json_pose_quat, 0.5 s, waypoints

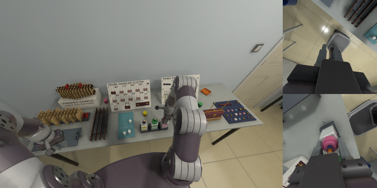R 403 -324 129, -1 0 -100, -92 38 1, 47. L 305 362 300, 0 0 -100, 31 -95 0, 22. Base. Camera 20 -19 914, 67 -17 -72, -24 -97 0
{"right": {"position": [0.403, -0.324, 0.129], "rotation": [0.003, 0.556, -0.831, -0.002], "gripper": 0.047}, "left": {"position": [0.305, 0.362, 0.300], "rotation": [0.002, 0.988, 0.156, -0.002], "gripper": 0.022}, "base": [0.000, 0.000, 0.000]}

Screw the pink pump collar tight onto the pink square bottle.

{"right": {"position": [0.404, -0.323, 0.128], "rotation": [-0.003, 0.072, -0.997, 0.003], "gripper": 0.039}, "left": {"position": [0.306, 0.362, 0.300], "rotation": [0.001, 0.988, 0.156, 0.000]}}
